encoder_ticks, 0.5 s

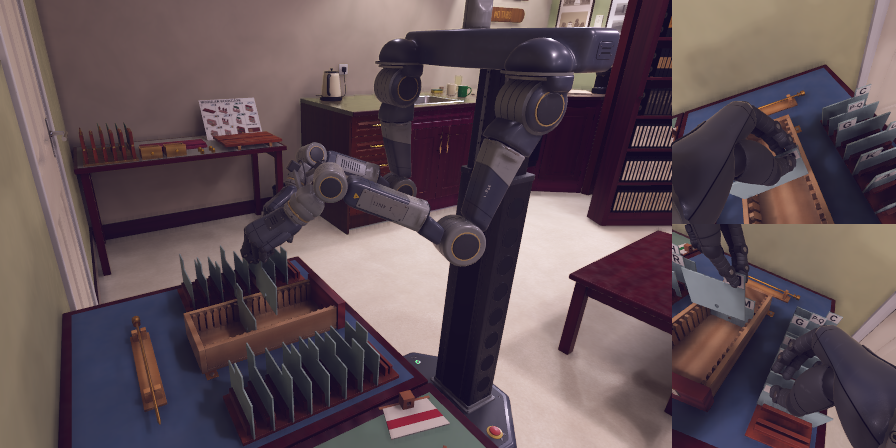R joints 6 0 3 111 22 -72 -1, 455 -164 135, 6 34 -94, 100 -1 6, 14, tips 15 33 124, 24 62 125, 6 61 125, -10 40 66, -21 39 60. L joints -13 29 -13 84 7 -66 35, 571 -37 173, 4 -42 -91, -100 -1 -5, 0, tips 15 -40 124, 24 -53 125, 6 -53 125, -10 -43 56, -22 -42 51. Torso joints 631. Base. Camera 844 758 600, -47 -79 -39, -86 50 1
2113,2045,2079,3316,2300,1226,2035,14,15,33,124,24,62,125,6,61,125,-10,40,66,-21,39,60,1902,2376,1904,3001,2133,1299,2443,0,15,-40,124,24,-53,125,6,-53,125,-10,-43,56,-22,-42,51,631,0,0,2048

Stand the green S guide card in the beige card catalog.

2117,2013,2083,3258,2322,1301,1989,13,15,33,124,24,62,125,6,61,125,-10,40,66,-21,39,59,1900,2356,1903,2974,2129,1345,2440,0,17,-55,118,22,-45,123,6,-47,121,-11,-42,56,-21,-41,51,631,0,0,2048
